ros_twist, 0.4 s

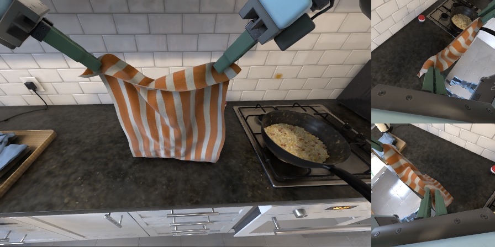R 400 -70 1327, 34 51 -79, 79 -61 -5, 10. L 403 173 1328, 33 -52 -79, -86 -51 -3, 3. Base. Head 0 42. Camera 142 0 1411, 74 0 -67, 0 -100 0

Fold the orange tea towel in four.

right_twist: {linear: {x: 0.003, y: -0.005, z: 0.183}, angular: {x: 0.18, y: -0.23, z: 0.08}}
right_gripper: {position: 0.005}
left_twist: {linear: {x: 0.002, y: -0.002, z: 0.184}, angular: {x: -0.19, y: -0.22, z: -0.06}}
left_gripper: {position: 0.000}
cmd_vel: {linear: {x: 0.000, y: 0.000}, angular: {z: 0.000}}
head: {pan: 0.00, tilt: 0.00}
